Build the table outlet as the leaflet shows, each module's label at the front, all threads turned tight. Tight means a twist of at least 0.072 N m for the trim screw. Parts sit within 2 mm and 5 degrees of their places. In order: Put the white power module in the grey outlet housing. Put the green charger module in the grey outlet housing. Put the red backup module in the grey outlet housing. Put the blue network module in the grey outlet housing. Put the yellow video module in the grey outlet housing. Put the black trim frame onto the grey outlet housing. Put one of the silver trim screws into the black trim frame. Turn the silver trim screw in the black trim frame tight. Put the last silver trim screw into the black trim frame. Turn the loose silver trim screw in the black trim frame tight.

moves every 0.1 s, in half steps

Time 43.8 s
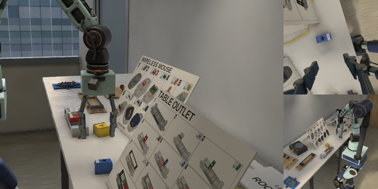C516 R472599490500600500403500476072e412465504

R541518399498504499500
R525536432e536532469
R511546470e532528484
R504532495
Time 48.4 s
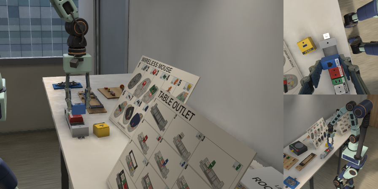C516 R443599558500600499405500468050e399458530

R486536531
R495526511
R499510502500500500500
hold
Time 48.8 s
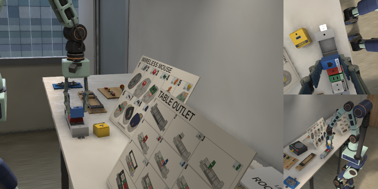C516 R441604562500600500405500467050e404460533

hold
R500510500
R500522500
R500528500
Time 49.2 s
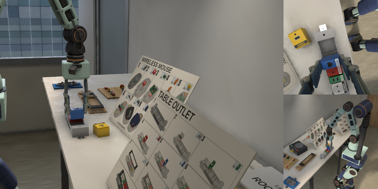C516 R441606562500600500406500467050e406461533

R500528500
R501526498
R501524498
R500514500
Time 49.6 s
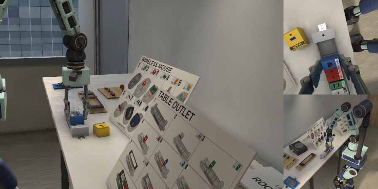C516 R441612562500600500406500467050e411464536

hold
hold
hold
R500508500
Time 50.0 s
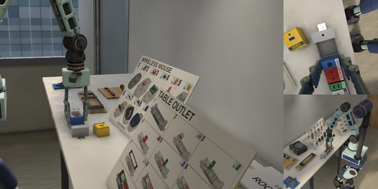C516 R441612562500600500405500467050e412464536

R500516500
R502514501
R502508501500500500518
hold
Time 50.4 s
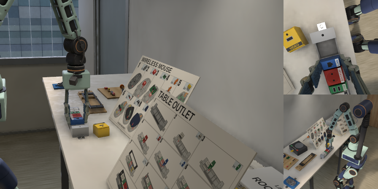C516 R441615562500600500406500467051e414465537

hold
hold
hold
hold
